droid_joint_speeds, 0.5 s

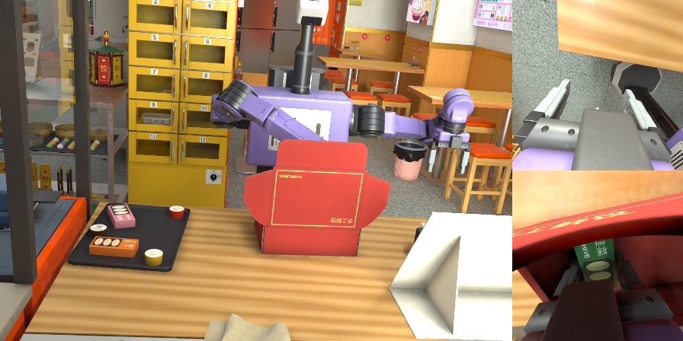R joints 113 -2 57 79 -36 -77 85, 489 61 21, 0 -1 -100, 6 -100 1, 60. L joints 115 121 96 135 -5 -164 90, 247 460 164, 0 1 -100, 0 -100 -1, 94. Torso joints 624. Base. Camera 1809 -247 650, -94 7 -32, 4 100 8

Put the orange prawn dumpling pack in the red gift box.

[0.25, 0.13, 0.16, 0.04, 0.27, -0.34, 0.05, 0.36, 0.00, 0.00, 0.00, 0.00, 0.00, 0.00, 0.00, 0.00, -0.001, 0.000, 0.000, 0.000]
